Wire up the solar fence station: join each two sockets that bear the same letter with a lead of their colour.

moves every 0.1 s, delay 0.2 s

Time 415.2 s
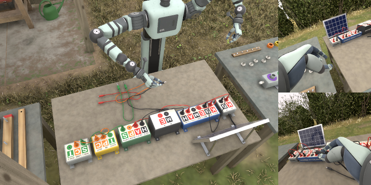C554 R527749447593536510511499401001t513530605i513550606m506538553r491536547e431721516 L653747537451584477458500591014t513479604i513442605m505463562r492466556e628661574

R485450499502497489500
R485450500502497489500
R485450500501497490500
R486450500501497490500
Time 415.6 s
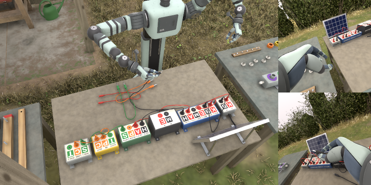C554 R520727446597519516516500401001t513530605i513550606m506538553r491536547e428720521 L653747537451584477458500591014t513479604i513442605m505463562r492466556e628661574

R487450500502496490500
R487450500502497490500
R489449500502497491500
R491448500502497491500
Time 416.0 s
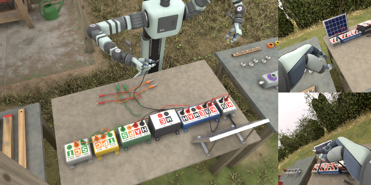C554 R514706446598504521521500402001t513530605i513550606m506538553r491536547e427719522 L653747537451584477458500591014t513479604i513442605m505463562r492466556e628661574

R493448501502497491500
R494449501502498491500t503514495i502487495
R496448501502498491500t503513496i502488496e508490490
R497448501502497492500
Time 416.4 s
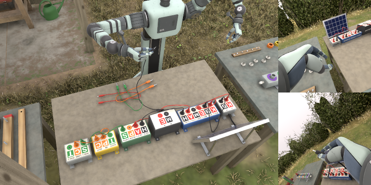C554 R511683446596491525525500403001t513530605i513550606m506538553r491536547e429714520 L653747537451584477458500591014t513479604i513442605m505463562r492466556e628661574

R499449500502497492500t502514495i502487496
R501447501502498492500t501513495i502488496
R502452501502498493500t501514495i502486495
R501458502502498495500t501512496i502487496
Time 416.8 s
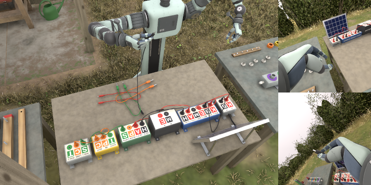C554 R510660446593478528529500404001t514531605i513551606m506538553r491536547e434708515 L653747536451584477458500591014t513479604i513442605m505463562r492466556e628662574

R500467502501499496500t502515494i503485494
R500476502501500496500t502517493i503482493
R500487501t502515494i503485494
Rt501512496i502488496
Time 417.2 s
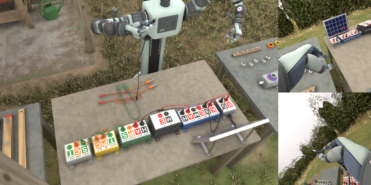C554 R510646446591471529531500405001t514531605i513550606m506538553r491536547e438702512 L653747537451584477458500591014t513479604i513442605m505463562r492466556e628662574

hold
hold
hold
R501499502
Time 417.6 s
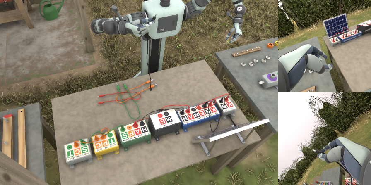C554 R510645446591470529530500405001t514530605i513550606m506538553r491536547e438702512 L653747537451584477458500591014t513479604i513442605m505463562r492466556e628662574

R501500502
R501500503
hold
hold
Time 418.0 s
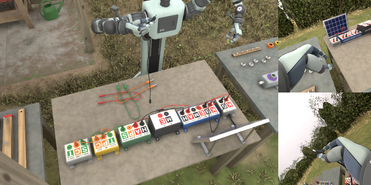C554 R510645446591470529530500405001t514530605i513550606m506538553r491536547e438702512 L653747537451584477458500591014t513479604i513442605m505463562r492466556e628662574

R500499501
hold
hold
hold
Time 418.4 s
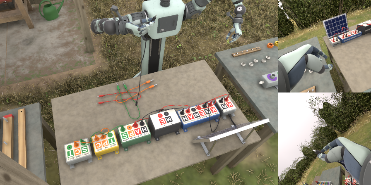C554 R510645446591470529530500405001t514530605i513550606m506538553r491536547e438702512 L653747537451584477458500591014t513479604i513442605m505463562r492466556e628662574

hold
hold
hold
hold
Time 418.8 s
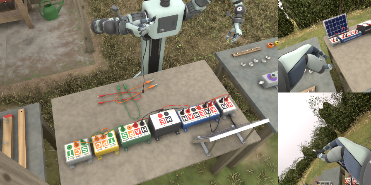C554 R510645446591470529530500405001t514530605i513550606m506538553r491536547e438702512 L653747537451584477458500591014t513479604i513442605m505463562r492466556e628662574

hold
hold
hold
hold
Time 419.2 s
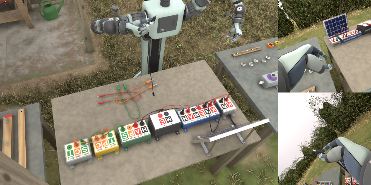C554 R510645446591470529530500405001t514530605i513550606m506538553r491536547e438702512 L653747537451584477458500591014t513479604i513442605m505463562r492466556e628662574

hold
hold
hold
hold
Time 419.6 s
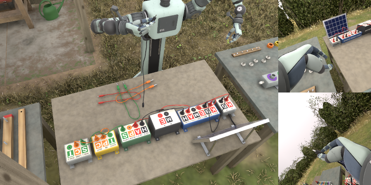C554 R510645446591470529530500405001t514530605i513550606m506538553r491536547e438702512 L653747537451584477458500591014t513479604i513442605m505463562r492466556e628662574

hold
hold
hold
hold
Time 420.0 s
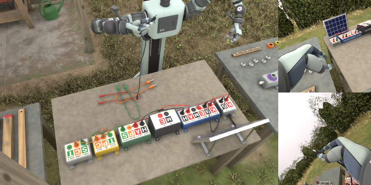C554 R510645446591470529530500405001t514530605i513550606m506538553r491536547e438702512 L653747537451584477458500591014t513479604i513442605m505463562r492466556e628662574

hold
hold
hold
hold
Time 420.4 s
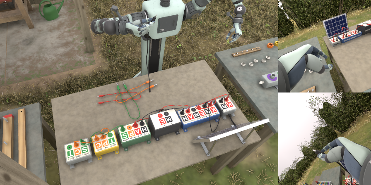C554 R510645446591470529530500405001t514530605i513550606m506538553r491536547e438702512 L653747537451584477458500591014t513479604i513442605m505463562r492466556e628662574

hold
hold
hold
hold
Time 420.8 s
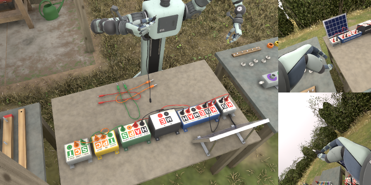C554 R510645446591470529530500405001t514530605i513550606m506538553r491536547e438702512 L653747537451584477458500591014t513479604i513442605m505463562r492466556e628662574

hold
hold
hold
hold
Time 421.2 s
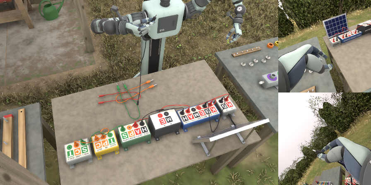C554 R510645446591470529530500405001t514530605i513550606m506538553r491536547e438702512 L653747537451584477458500591014t513479604i513442605m505463562r492466556e628662574

hold
hold
hold
hold
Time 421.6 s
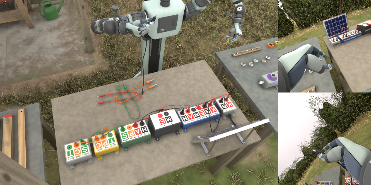C554 R510645446591470529530500405001t514530605i513550606m506538553r491536547e438702512 L653747537451584477458500591014t513479604i513442605m505463562r492466556e628662574

Rt500513496
hold
hold
hold
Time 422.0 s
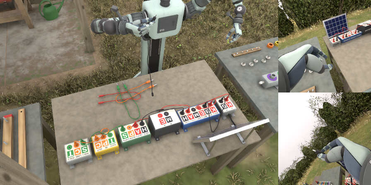C554 R510645446591470529530500405001t513530605i513550606m506538553r491536547e438702512 L653747537451584477458500591014t513479604i513442605m505463562r492466556e628662574

hold
hold
hold
hold
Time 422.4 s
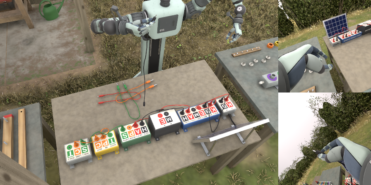C554 R510645446591470529530500405001t513530605i513550606m506538553r491536547e438702512 L653747537451584477458500591014t513479604i513442605m505463562r492466556e628662574

hold
hold
hold
hold
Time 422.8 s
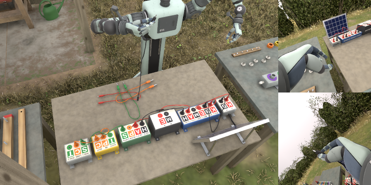C554 R510645446591470529530500405001t513530605i513550606m506538553r491536547e438702512 L653747537451584477458500591014t513479604i513442605m505463562r492466556e628662574

hold
hold
hold
hold
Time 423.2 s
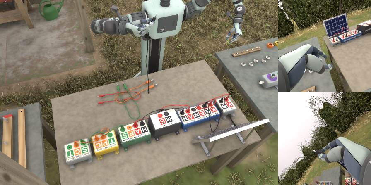C554 R510645446591470529530500405001t513530605i513550606m506538553r491536547e438702512 L653747537451584477458500591014t513479604i513442605m505463562r492466556e628662574

hold
hold
hold
hold
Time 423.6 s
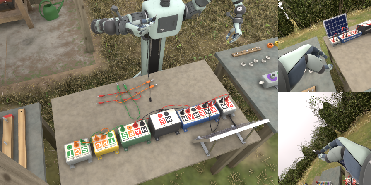C554 R510645446591470529530500405001t513530605i513550606m506538553r491536547e438702512 L653747537451584477458500591014t513479604i513442605m505463562r492466556e628662574

Rt502513495
hold
hold
hold
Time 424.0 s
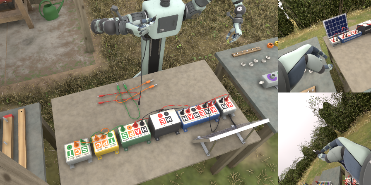C554 R510645446591470529530500405001t513531605i513550606m506538553r491536547e438702512 L653747537451584477458500591014t513479604i513442605m505463562r492466556e628662574

hold
hold
hold
hold
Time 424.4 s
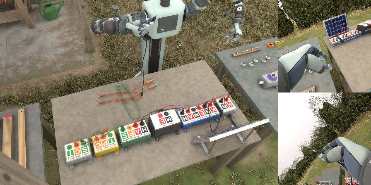C554 R510645446591470529530500405001t513531604i513550606m506538553r491536547e438702512 L653747537451584477458500591014t513479604i513442605m505463562r492466556e628662574

hold
R510500509500498500500
R521500517500496500500
R532501524500495500500
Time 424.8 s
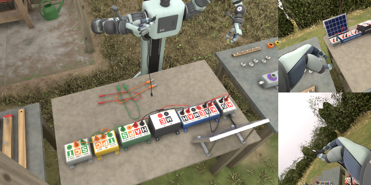C554 R511645447591470530531500405001t513531604i513550606m506538553r491536547e438702512 L652747536451584477458500591014t513479604i513442605m505463562r492466556e628662574

R539502529500494500500
R543502532500493500500
R543502533500493500500
R543502533500493500500e510496491
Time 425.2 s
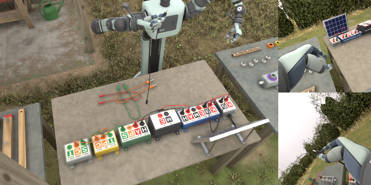C554 R527646458588470538540500408001t513531604i513550606m506538553r491536547e439701511 L653747537451584477458500591014t513479604i513442605m505463562r492466556e628662574

R543502533500493501500e513495489
R543505532499493502500
R542508532498492503500
R540514530497491504500
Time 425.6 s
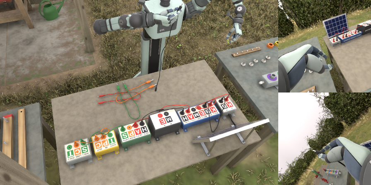C554 R546647472584472547549500413001t513531604i513550606m506538553r491536547e444699507 L653747537451584477458500591014t513479604i513442605m505463562r492466556e628662574

R537520528495490506500
R529527522493490509500
R520532516491490512500
R510535508489491513500
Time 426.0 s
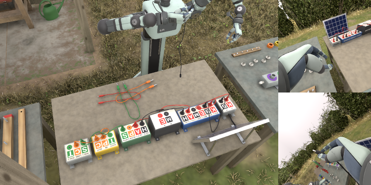C554 R562656484578483560561499420001t513531604i513550606m506538553r491536547e451696503 L653747537451584477458500591014t513479604i513442605m505463562r492466556e628662574

R503535503488492512500
R499535499488493512500
R498533496488493512500
R498532494487493512500
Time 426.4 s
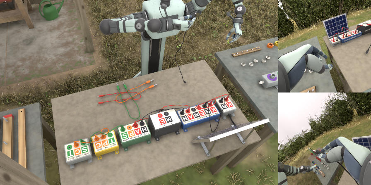C554 R565672485571508570570499428001t513531604i513550606m506538553r491536547e453695502 L653747537451584477458500591014t513479604i513442605m505463562r492466556e628662574

R498531493486493512500
R497530493486493511500
R497529493486493510500t503514495i502487495
R497529492486493510500t503513496i502488496
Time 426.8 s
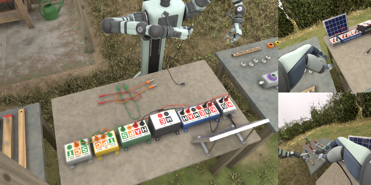C554 R564687482560534572577499436001t513531604i513550606m506538553r491536547e457691502 L653747537451584477458500591014t513479604i513442605m505463562r492466556e628662574

R496529491486493510500
R496528491486493510500
R497528491485493509500t501513495
R497528490485493509500
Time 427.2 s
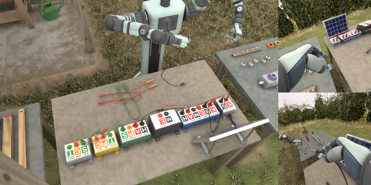C554 R562700478546557568584499445001t515531605i513550606m506538553r491536547e462687502 L653747537451584477458500591014t513479604i513442605m505463562r492466556e628662574

R496527490485493508500
R495527490484493508500
R495527489484493508500
R495525488484493507500
